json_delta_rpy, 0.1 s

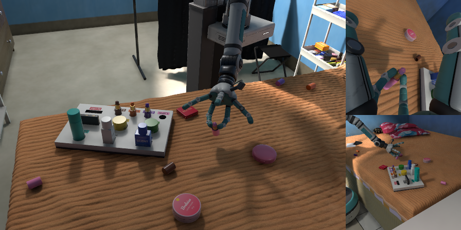R 546 -617 755, 47 -74 -48, -88 -42 -23, 158, tips 0 -119 127, 112 -36 129, 69 95 129, -15 21 146, -23 -8 145. Base. Camera 1111 -1251 1398, -63 50 -59, 62 79 1

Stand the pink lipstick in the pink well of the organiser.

{"arm": {"position": {"x": -23.5, "y": -11.7, "z": 4.4}, "rotation": {"roll": -2.7, "pitch": -1.3, "yaw": -3.4}, "grip": 0.99}}
